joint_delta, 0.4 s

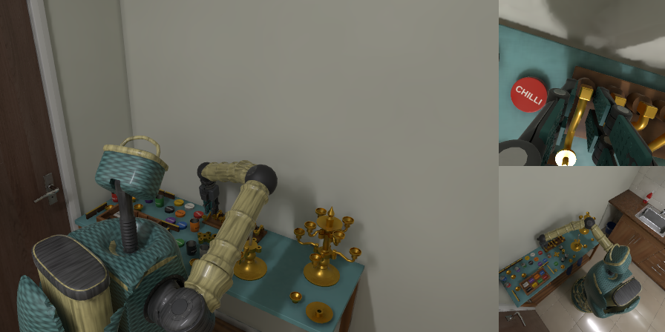R joints 115 -11 62 78 -67 -62 69, 713 347 56, 17 4 -98, 21 -98 0, 23. Torso joints 518. Camera -463 -869 1174, 68 57 -46, 66 -75 4

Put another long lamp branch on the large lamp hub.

R492502505500491498498477
